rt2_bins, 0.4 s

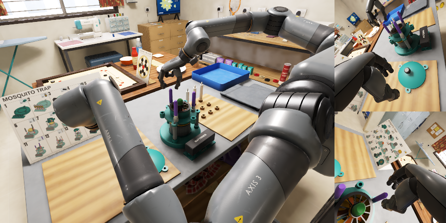R 566 137 248, 9 -3 -100, 77 63 5, 38, tips 17 20 124, 26 74 125, 6 74 125, -13 41 64. L 420 448 204, 0 0 -100, -64 76 0, 45, tips 17 -16 124, 26 -78 125, 6 -78 124, -15 -78 121. Base. Camera -22 574 598, 68 -48 -55, -60 -80 -4

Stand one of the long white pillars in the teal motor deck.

0 152 78 127 130 135 103 154 128 128 128 128 128 128 128 128 128 128 128 128 128 128 128 128 128 128 134 128 128 128 128 128 128 128 128 128 128 128 128 128 128 128
